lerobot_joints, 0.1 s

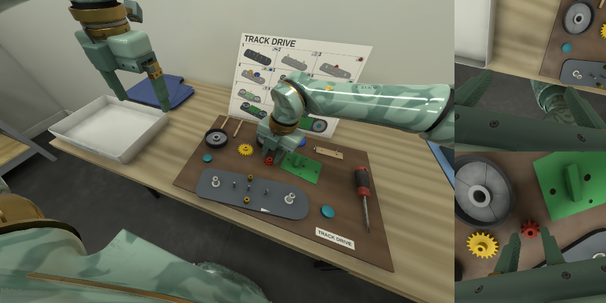R joints 109 9 -103 88 -111 94 -111, 495 4 45, 0 0 -100, -34 -94 0, 32. L joints 142 68 -102 121 164 -131 103, 387 310 237, 0 0 -100, 0 -100 0, 110. Torso joints 247. Base. Camera 176 28 425, 59 23 -78, 36 -93 0
{"right_j1.pos": 109.0, "right_j2.pos": 9.5, "right_j3.pos": -103.1, "right_j4.pos": 88.4, "right_j5.pos": -110.7, "right_j6.pos": 93.9, "right_j7.pos": -111.0, "right_grip.pos": 29, "left_j1.pos": 142.2, "left_j2.pos": 68.0, "left_j3.pos": -101.9, "left_j4.pos": 121.1, "left_j5.pos": 164.1, "left_j6.pos": -131.2, "left_j7.pos": 102.6, "left_grip.pos": 100, "t1.pos": 246.5, "forward.pos": 0.0, "left.pos": 0.0, "turn_left.pos": 0.0}

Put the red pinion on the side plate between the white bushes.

{"right_j1.pos": 108.1, "right_j2.pos": 9.5, "right_j3.pos": -103.5, "right_j4.pos": 88.5, "right_j5.pos": -111.3, "right_j6.pos": 93.1, "right_j7.pos": -110.3, "right_grip.pos": 29, "left_j1.pos": 142.2, "left_j2.pos": 68.1, "left_j3.pos": -101.9, "left_j4.pos": 121.2, "left_j5.pos": 164.1, "left_j6.pos": -131.2, "left_j7.pos": 102.7, "left_grip.pos": 100, "t1.pos": 246.5, "forward.pos": -0.1, "left.pos": -0.1, "turn_left.pos": 0.0}
